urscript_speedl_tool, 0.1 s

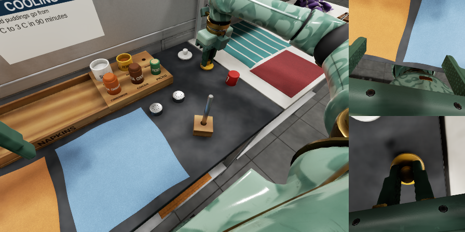R 122 359 508, -6 100 8, 82 0 57, 18. L -255 205 55, 0 100 0, 82 0 57, 110. Base. Head -34 54. Camera 386, 0 81 58, 100 0 0

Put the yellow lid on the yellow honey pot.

speedl(in_tool([0.031, -0.023, -0.107, 0.00, 0.00, 0.00]), a=5) # right
rq_move(223) # right
speedl(in_tool([0.000, 0.000, 0.000, 0.00, 0.00, 0.00]), a=5) # left
rq_move(0) # left
set_base([0.000, 0.000, 0.00])
set_head([0.00, 0.00])
